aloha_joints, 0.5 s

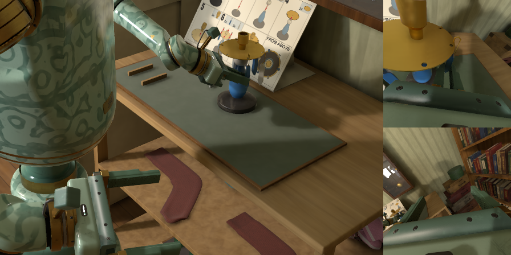R joints -52 46 41 125 -40 32 -86, 359 -391 1085, 87 49 -7, 46 -85 -25, 110. L joints -25 44 -14 115 -26 -58 -72, 374 420 854, 82 38 -43, 43 -90 1, 13. Torso joints 388. Base. Camera 513 -1008 1656, -15 81 -56, 98 21 4
[-0.431, 0.763, -0.236, 2.007, -0.446, -1.014, -1.265, 0.12, -0.907, 0.801, 0.722, 2.185, -0.690, 0.552, -1.502, 1.00, 0.388, 0.000, 0.000, 0.000]

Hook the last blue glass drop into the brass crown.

[-0.420, 0.746, -0.251, 1.965, -0.488, -0.988, -1.244, 0.00, -0.907, 0.800, 0.722, 2.185, -0.690, 0.552, -1.502, 1.00, 0.388, 0.000, 0.000, 0.000]
